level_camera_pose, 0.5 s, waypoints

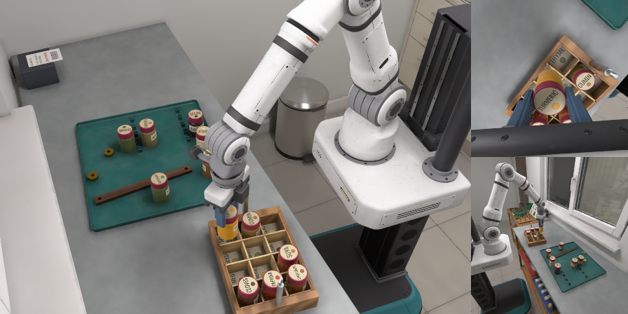R -14 889 694, -1 100 1, 51 0 86, 44. Base. Camera 1071, 0 71 70, 100 0 0
R497722423499600501551500586044 B500500500

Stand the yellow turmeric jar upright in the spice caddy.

R518724410500600500551500586036
